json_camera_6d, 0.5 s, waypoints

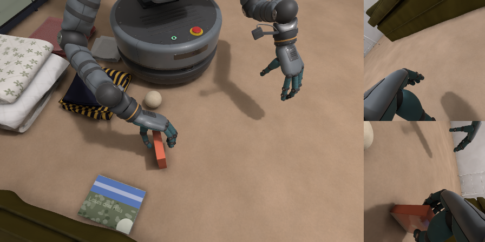R -74 70 610, 8 85 52, 96 -21 19, 48, tips 15 16 124, 21 78 125, 4 79 125, -12 79 122, -28 81 110. L 319 -126 649, -3 49 87, -45 -79 42, 96, tips 15 12 123, 21 -106 124, 4 -106 125, -13 -107 122, -28 -104 102. Camera 650, 3 -49 -87
{"right": {"position": [-0.074, 0.070, 0.610], "rotation": [-0.268, -0.482, 0.834, 0.960, -0.209, 0.188], "gripper": 0.048, "thumb": [0.015, 0.016, 0.124], "index": [0.021, 0.078, 0.125], "middle": [0.004, 0.079, 0.125], "ring": [-0.012, 0.079, 0.122], "little": [-0.028, 0.081, 0.110]}, "left": {"position": [0.319, -0.126, 0.649], "rotation": [-0.893, 0.381, -0.242, -0.450, -0.786, 0.424], "gripper": 0.096, "thumb": [0.015, 0.012, 0.123], "index": [0.021, -0.106, 0.124], "middle": [0.004, -0.106, 0.125], "ring": [-0.013, -0.107, 0.122], "little": [-0.028, -0.104, 0.102]}}

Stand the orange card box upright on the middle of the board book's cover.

{"right": {"position": [-0.074, 0.070, 0.610], "rotation": [-0.267, -0.483, 0.834, 0.960, -0.208, 0.187], "gripper": 0.034, "thumb": [0.015, 0.022, 0.124], "index": [0.021, 0.070, 0.125], "middle": [0.004, 0.070, 0.125], "ring": [-0.012, 0.070, 0.122], "little": [-0.028, 0.073, 0.109]}, "left": {"position": [0.319, -0.126, 0.649], "rotation": [-0.893, 0.380, -0.242, -0.450, -0.785, 0.425], "gripper": 0.096, "thumb": [0.015, 0.012, 0.123], "index": [0.021, -0.106, 0.124], "middle": [0.004, -0.106, 0.125], "ring": [-0.013, -0.107, 0.122], "little": [-0.028, -0.104, 0.102]}}
